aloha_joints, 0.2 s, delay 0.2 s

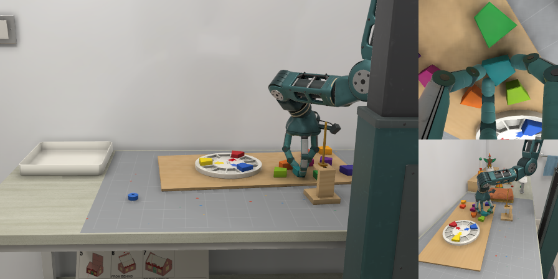R joints -39 1 86 -39 -96 -77, 344 125 35, 1 0 -100, -43 90 0, 28, tips 0 -13 153, 36 21 153, -11 6 152. Torso joints 782. Base. Camera -1004 432 497, 96 -4 -28, -3 -100 1
[-0.684, 0.012, 1.503, -0.685, -1.676, -1.349, 0.19, 0.000, -0.013, 0.153, 0.036, 0.021, 0.153, -0.011, 0.006, 0.152, 0.782, 0.000, 0.000, 0.000]

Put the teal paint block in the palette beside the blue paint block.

[-0.673, -0.021, 1.706, -0.679, -1.782, -1.422, 0.09, 0.000, -0.012, 0.152, 0.029, 0.016, 0.151, -0.010, 0.005, 0.151, 0.782, 0.000, 0.000, 0.000]
